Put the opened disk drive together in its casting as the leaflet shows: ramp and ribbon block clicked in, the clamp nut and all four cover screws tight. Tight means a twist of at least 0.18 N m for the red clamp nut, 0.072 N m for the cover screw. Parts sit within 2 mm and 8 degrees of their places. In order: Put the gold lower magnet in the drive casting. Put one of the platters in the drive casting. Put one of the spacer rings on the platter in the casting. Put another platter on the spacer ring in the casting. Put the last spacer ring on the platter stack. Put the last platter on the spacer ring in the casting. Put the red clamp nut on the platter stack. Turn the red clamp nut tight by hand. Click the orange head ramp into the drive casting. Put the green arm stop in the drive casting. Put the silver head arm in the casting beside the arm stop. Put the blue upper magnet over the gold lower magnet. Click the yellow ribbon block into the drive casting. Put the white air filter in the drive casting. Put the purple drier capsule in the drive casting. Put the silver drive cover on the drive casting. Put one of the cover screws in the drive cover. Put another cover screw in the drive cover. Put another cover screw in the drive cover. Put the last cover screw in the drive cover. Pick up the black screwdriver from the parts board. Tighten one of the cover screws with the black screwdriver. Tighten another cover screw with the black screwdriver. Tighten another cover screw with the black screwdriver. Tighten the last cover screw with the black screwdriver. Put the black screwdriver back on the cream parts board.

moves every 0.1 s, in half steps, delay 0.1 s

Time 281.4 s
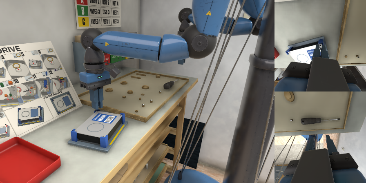C521 R563554498500600500538500593040e637504467 L469575401500600499569500573008e547515385

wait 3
L500512500
L501516502
L501516502
L499514503503500501500
L499512503
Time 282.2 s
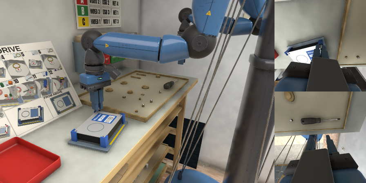C521 R563554498500600500538500593040e637504467 L469576401501600499569500573008e547515385

hold
hold
L500510500
L500512500
L501514497
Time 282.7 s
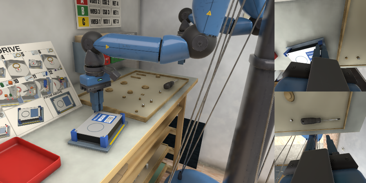C521 R563554498500600500538500593040e637504467 L469577402500600500569500573008e547515385

hold
L500510500
hold
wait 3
L502508499500500500514
L502508499500500500505
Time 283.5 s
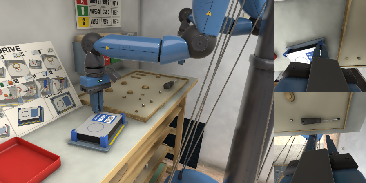C521 R563554498500600500538500593040e637504467 L469578401500600500569500573008e547515385

hold
L500508500
hold
hold
hold
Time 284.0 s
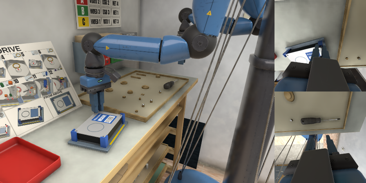C521 R563554498500600500538500593040e637504467 L469578401500600500569500573013e547515385

hold
L500494500
L505482503500500500507
L528480520500508500500
L555484539500520500517
L577494557500528500500
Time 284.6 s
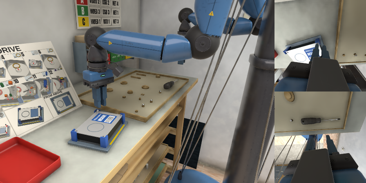C521 R563554498500600500538500593040e637504467 L473573404500600500572500569016e549515385

L591502565500532500515
L596508570500534500500
L596510570500534500500
L591508565501532497500
L582508559501530497500
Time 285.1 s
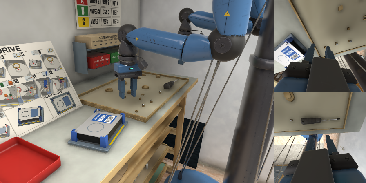C521 R563554498500600500538500593040e637504467 L498572423499600499590501544039e564515380

L566512548502524499500
L550518536502518499500
L528524520
L509528508
L501520502
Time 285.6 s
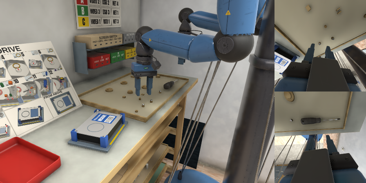C521 R563554498500600500538500593040e637504467 L511574432500600500596500529039e567515375

hold
L500508500
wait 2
L501520496500500500483
L499532492500500500480
L499536490
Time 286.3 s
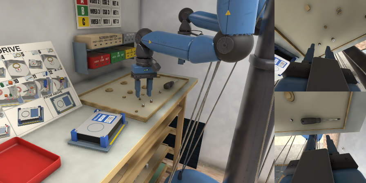C521 R563554498500600500538500593040e637504467 L511577432500600500596500529039e567515375

L499534492
L501530496
L501528497
L500524500
L500522500
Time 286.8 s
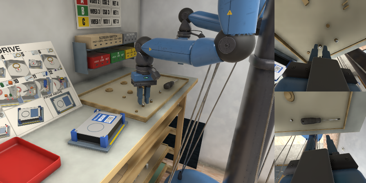C521 R563554498500600500538500593040e637504467 L511584430500600500596500529019e567515374

hold
L500510500
hold
hold
hold
L500508500500500500481
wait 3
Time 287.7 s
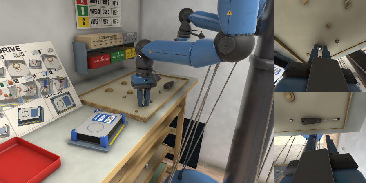C521 R563554498500600500538500593040e637504467 L511586430500600500596500529019e567515375

hold
hold
hold
hold
L500492500
L500474500
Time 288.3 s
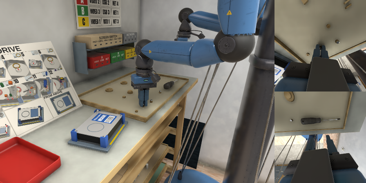C521 R563554498500600500538500593040e637504467 L511585430500600500596500529008e567515375

L496454495
L486444483498496501500
L461462456498482501500
L436486426499466498500
L422502410500460500500
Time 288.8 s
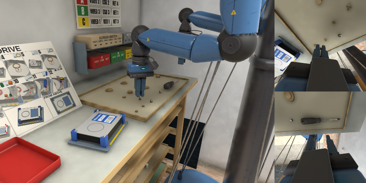C521 R563554498500600500538500593040e637504467 L505572424500600500593500538008e569515375

L417508405498458501500
L415508406498458501500
L417508405498458501500
L416508403496458501500
L416508403496458501500
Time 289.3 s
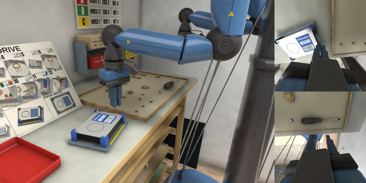C521 R563554498500600500538500593040e637504467 L483572398501600501571499570008e563515382

L417508405498458501500
L422508408498460501500
L432508421498466501500
L446508438498474501500
L464512459499482503500
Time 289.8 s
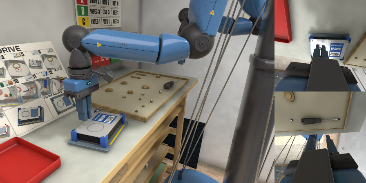C521 R563554498500600500538500593040e637504467 L463572374501600500542499591008e544514382

L480516477499490503500
L491520490500496500500
L497522497500498500500
L500518500
hold
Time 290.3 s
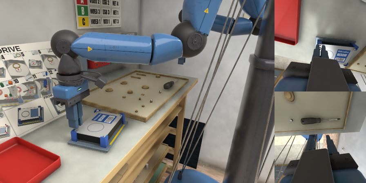C521 R563554498500600500538500593040e637504467 L460575369500600500536500593008e538513380

hold
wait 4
L502514499
L502520499
hold
L500510500
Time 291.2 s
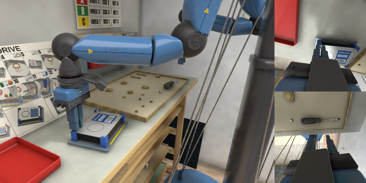C521 R563554498500600500538500593040e637504467 L460577369500600500536500593008e539513380

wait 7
L503508501
hold
hold
hold
hold
L500510500
L500512500
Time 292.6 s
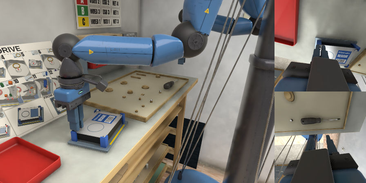C521 R563554498500600500538500593040e637504467 L460577370500600500536500593008e539513380

L500512500
L500512500
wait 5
L498510501
hold
hold
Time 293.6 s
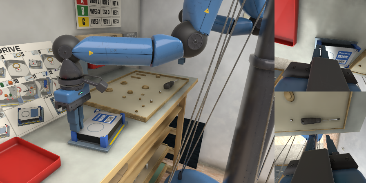C521 R563554498500600500538500593040e637504467 L460578370500600500536500593008e539513380

L499508498
hold
L502506499
L503506501
L503508501
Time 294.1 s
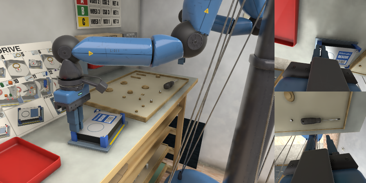C521 R563554498500600500538500593040e637504467 L460578369500600500536500593008e539513380

L501508502
hold
L498508501
hold
hold
L502508499
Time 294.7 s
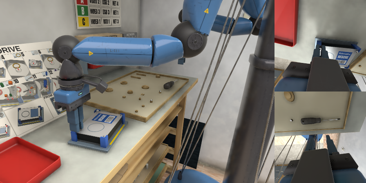C521 R563554498500600500538500593040e637504467 L460578370500600500536500593008e539513380

hold
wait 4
L500508500500502500515
L500506500500502500505
L500506500500500500500
hold
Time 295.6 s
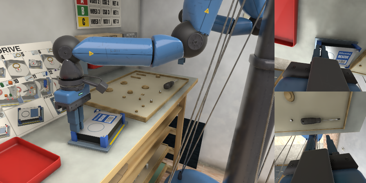C521 R563554498500600500538500593040e637504467 L460578370500600500537500593008e539513380

hold
hold
L500508500
hold
hold
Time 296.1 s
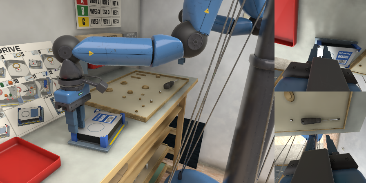C521 R563554498500600500538500593040e637504467 L460578370500600500536500593015e539513380

hold
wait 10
L499508498500500500496
hold
hold
hold
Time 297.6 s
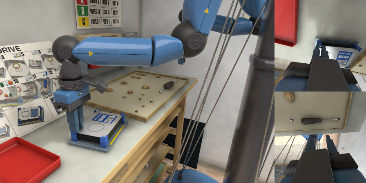C521 R563554498500600500538500593040e637504467 L460578369500600500536500593008e539513380

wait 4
L502506499
hold
L502506499
L503506501
L504506501
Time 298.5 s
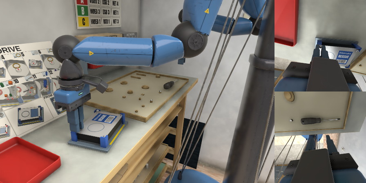C521 R563554498500600500538500593040e637504467 L460578369500600500536500593009e539513380

hold
L502508499
L502508499
L504508499
hold
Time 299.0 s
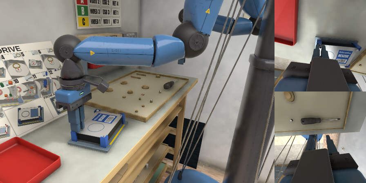C521 R563554498500600500538500593040e637504467 L461578369500600500536500593009e540513380

hold
hold
hold
hold
hold
L500510500
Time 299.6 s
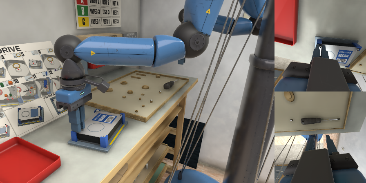C521 R563554498500600500538500593040e637504467 L461578369500600500536500593009e540513380

hold
hold
hold
hold
L500510500
hold
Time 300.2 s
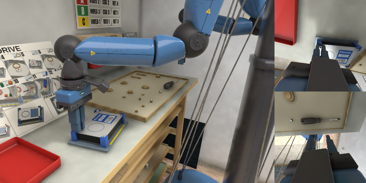C521 R563554498500600500538500593040e637504467 L461578369500600500536500593009e540513380

hold
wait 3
L499510498
hold
hold
hold
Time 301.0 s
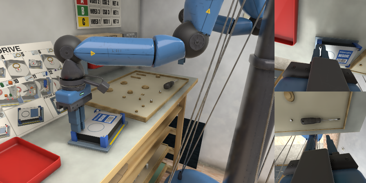C521 R563554498500600500538500593040e637504467 L461578369500600500536500593009e540513380

hold
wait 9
L500508500
L500506500500500500495
hold
hold
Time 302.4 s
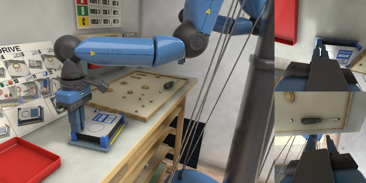C521 R563554498500600500538500593040e637504467 L461578369500600500536500593009e540513380

hold
hold
L500500500
L500494500
L500492500
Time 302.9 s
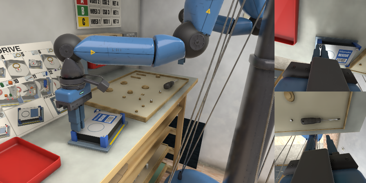C521 R563554498500600500538500593040e637504467 L461577369500600500536500593008e540513380

L500494500
L500500500
hold
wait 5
L500512500
L500518500
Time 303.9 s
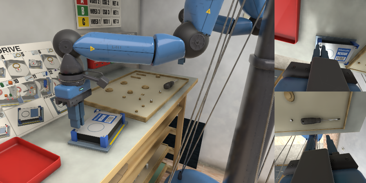C521 R563554498500600500538500593040e637504467 L461574369500600500536500593008e540513380

L498520501
L497518499
hold
L500510500
hold
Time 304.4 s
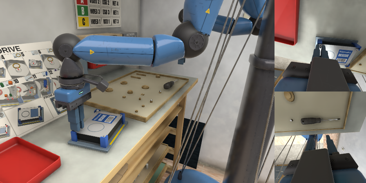C521 R563554498500600500538500593040e637504467 L461577369500600500536500593008e539513380

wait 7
L502508499
hold
hold
L499506498
hold
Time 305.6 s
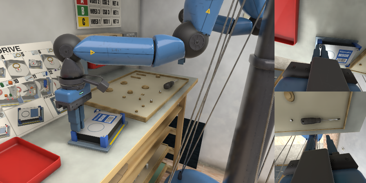C521 R563554498500600500538500593040e637504467 L461577369500600500536500593008e540513380

hold
hold
L500510500
L500512500
L500512500
L500512500
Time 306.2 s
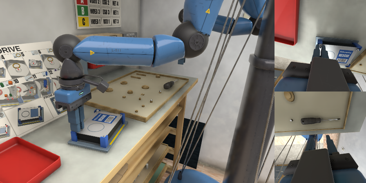C521 R563554498500600500538500593040e637504467 L461577369500600500536500593008e539513380

hold
hold
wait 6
L501508502
hold
hold
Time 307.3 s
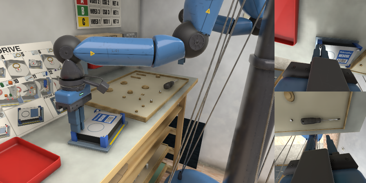C521 R563554498500600500538500593040e637504467 L461578369500600500536500593008e540513380

L498508501
hold
L500508500
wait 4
L500508500500500500515
L500508500500500500505
hold
hold
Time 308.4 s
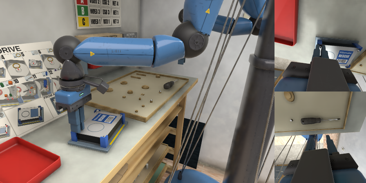C521 R563554498500600500538500593040e637504467 L461578369500600500536500593008e539513380

hold
hold
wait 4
L500492500
L504480505500502500504
L524480530500512500500
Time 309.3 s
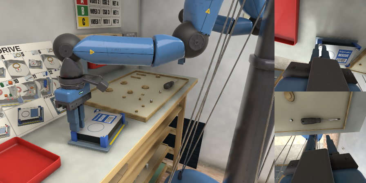C521 R563554498500600500538500593040e637504467 L460576369500600500537500593013e540513380

L548486558500522500510
L566496580500530500500
L576504591500536500508
L579508594500540500500
L579508594502540499506
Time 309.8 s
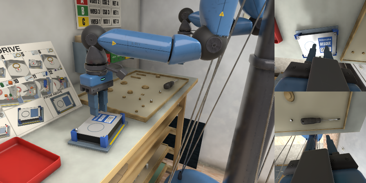C521 R563554498500600500538500593040e637504467 L476572388499600499559501581029e554515383

L577508595502538499500
L577510595501538497504
L580510596501538497500
L580510596502540499500
L580508596502540499500
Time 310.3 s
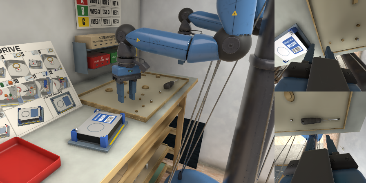C521 R563554498500600500538500593040e637504467 L497572414500600499584501554039e568515379

L578508597502538499500
L575508594502536499500
L568510585502534499500
L554512569501528497500
L540516552501520497500
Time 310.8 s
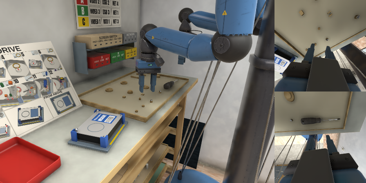C521 R563554498500600500538500593040e637504467 L516572439499600499597501522039e565515375

L524522530502512499500
L510526511
L503522501
hold
hold
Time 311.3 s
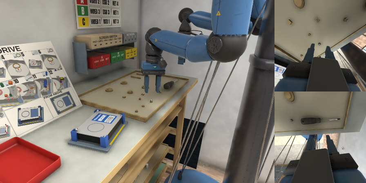C521 R563554498500600500538500593040e637504467 L521575444499600500599501515039e563515376

hold
hold
L499520496499500498483
L499532492499500498480
L499536490
L499536492
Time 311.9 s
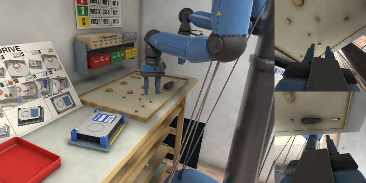C521 R563554498500600500538500593040e637504467 L521578443500600500599500515034e563515376

L499532496
L499528498
L500524500
L500522500
hold
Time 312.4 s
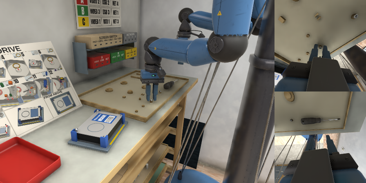C521 R563554498500600500538500593040e637504467 L521584442500600500599500515019e563515376

hold
L500508500
hold
hold
hold
L500508500500500500481
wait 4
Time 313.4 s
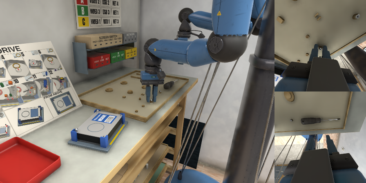C521 R563554498500600500538500593040e637504467 L520586442500600500599500515011e563515376

hold
hold
hold
L500490500
L499472498
L495452491500496500500
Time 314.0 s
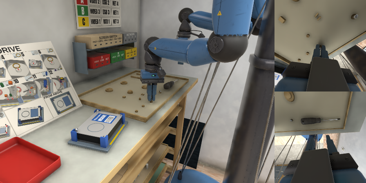C521 R563554498500600500538500593040e637504467 L520583442500600500599500515008e563515376

L488442475500490500500
L468462439500472500500
L450492405500456500500
L442506386500448500500
L438508379498446501500
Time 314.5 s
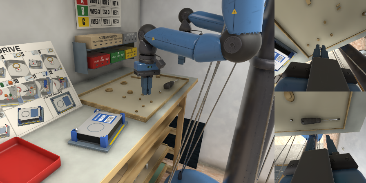C521 R563554498500600499538500593040e637504467 L512572427501600501592499539008e570514372

L438508379496446501500
L438508381496446501500
L438510381496446501500
L438510379498446501500
L438508379498446501500
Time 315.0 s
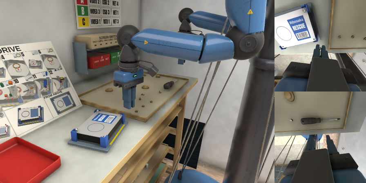C521 R563554498500600500538500593040e637504467 L496572394500600501562499579008e575514379

L439508383497448499500
L445508396496454499500
L455510414496460501500
L470512438498472501500
L481516462498484501500
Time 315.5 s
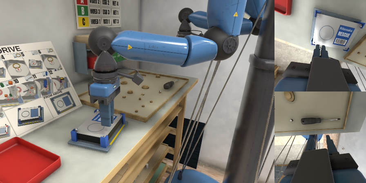C521 R563554498500600500538500593040e637504467 L482572367500600501524499597008e562515384

L492520482498492501500
L498522494
L500518500
hold
hold
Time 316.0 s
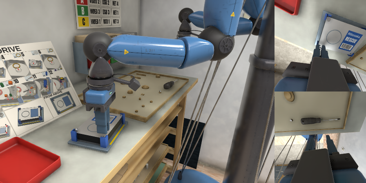C521 R563554498500600500538500593040e637504467 L481575363500600500519500598008e558516383

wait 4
L500514500
L499520498500498500500
hold
L502510499
hold
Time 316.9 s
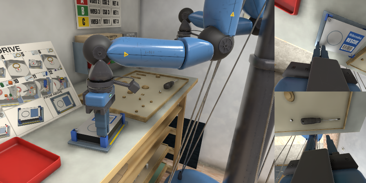C521 R563554498500600500538500593040e637504467 L481577363500600500518500598008e558516383

hold
hold
L500510500
L498514501
L498514501
L500512500
